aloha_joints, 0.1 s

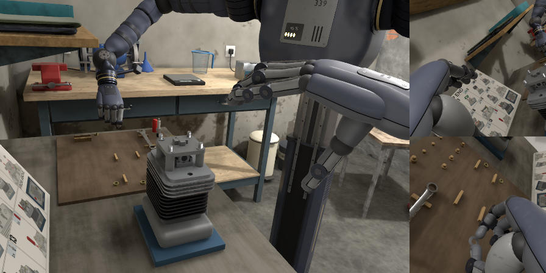R joints 58 90 -98 93 138 -43 -96, 356 -461 931, 0 -1 -100, 43 90 -1, 3, tips 18 33 107, 18 58 109, 6 45 64, -10 42 58, -21 41 52. L joints 52 36 -27 64 120 -87 -74, 594 196 1166, 3 -65 -76, -4 76 -65, 96, tips 15 12 123, 21 -106 124, 4 -107 125, -13 -107 121, -28 -103 103. Torso joints 835. Base. Camera 895 335 1286, -72 -58 -36, -65 76 7
[0.903, 0.621, -0.464, 1.114, 2.097, -1.516, -1.286, 1.00, 0.015, 0.012, 0.123, 0.021, -0.106, 0.124, 0.004, -0.107, 0.125, -0.013, -0.107, 0.121, -0.028, -0.103, 0.103, 1.019, 1.576, -1.705, 1.625, 2.401, -0.747, -1.678, 0.03, 0.018, 0.033, 0.107, 0.018, 0.058, 0.109, 0.006, 0.045, 0.064, -0.010, 0.042, 0.058, -0.021, 0.041, 0.052, 0.835, 0.000, 0.000, 0.000]

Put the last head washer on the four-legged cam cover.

[0.903, 0.621, -0.464, 1.113, 2.097, -1.516, -1.286, 1.00, 0.016, 0.012, 0.123, 0.021, -0.106, 0.124, 0.004, -0.106, 0.125, -0.013, -0.107, 0.122, -0.028, -0.105, 0.103, 1.045, 1.577, -1.655, 1.734, 2.283, -0.810, -1.597, 0.00, 0.018, 0.037, 0.104, 0.019, 0.052, 0.106, 0.006, 0.045, 0.064, -0.010, 0.041, 0.058, -0.021, 0.041, 0.052, 0.835, 0.000, 0.000, 0.000]
